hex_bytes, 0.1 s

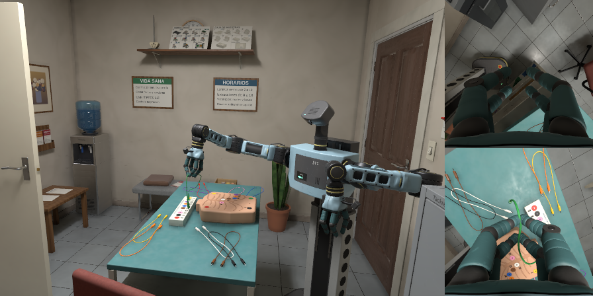R -142 407 1378, -17 97 -18, -81 -3 59, 0, tips 19 -2 131, 19 7 133, -19 4 132, -19 -5 132. L 419 482 961, 6 99 -8, -82 0 -57, 23, tips 19 19 131, 19 -20 131, -19 -20 131, -19 19 131. Base. Camera 693, 0 19 98, 100 -2 0

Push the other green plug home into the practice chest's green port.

86982182F7FF82C82CFFF800800800800800800800800800800800800800800800800800800CB5800800800800800800800800800800800800800800800
